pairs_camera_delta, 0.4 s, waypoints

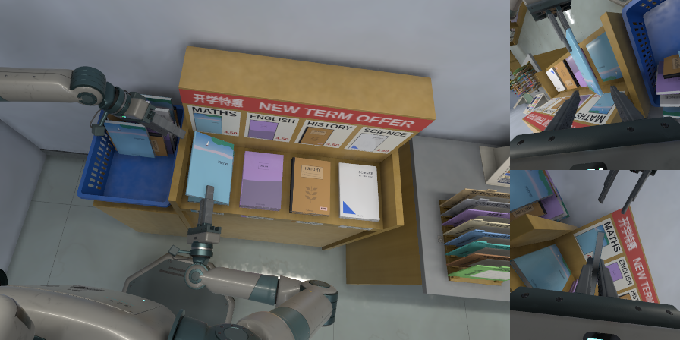R -148 64 997, 6 -94 33, 60 -23 -77, 12. L -244 -111 931, 55 32 77, -77 -16 61, 70. Base. Camera 1248, 9 -34 -94

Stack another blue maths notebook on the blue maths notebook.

R: position x=-6 y=-4 z=+62 rotation rx=-12.6 ry=+21.6 rz=-10.8 grip=-12 | L: position x=-97 y=-25 z=+48 rotation rx=+5.2 ry=+3.8 rz=+29.6 grip=-29
